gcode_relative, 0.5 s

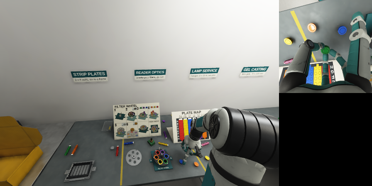R 426 -216 915, 0 0 -100, 90 43 0, 21, tips 0 -18 145, 97 -32 142, 11 15 145, -11 16 146, -91 -29 145. Base. Head -6 27. Camera 33 176 1602, 89 -9 -45, -10 -100 0

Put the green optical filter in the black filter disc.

G91 G1 X-15.7 Y111.3 Z33.7 A0.0 B0.2 C3.2 S6.8
M100 (index) -3.0 1.8 1.5
M100 (little) 1.2 0.4 0.4
